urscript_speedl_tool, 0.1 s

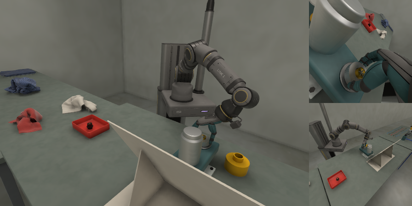R 198 364 528, 0 100 0, -88 0 48, 47, tips 13 10 105, 19 69 105, 4 70 105. Base. Camera 1308, 1 38 92, 100 -3 0

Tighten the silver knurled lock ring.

speedl(in_tool([0.000, 0.000, 0.000, 0.00, 0.00, 0.16]), a=5)
rq_move(153)
set_thumb([0.000, 0.000, 0.000])
set_index([0.000, 0.000, 0.000])
set_middle([0.000, 0.000, 0.000])
set_base([0.000, 0.000, 0.00])
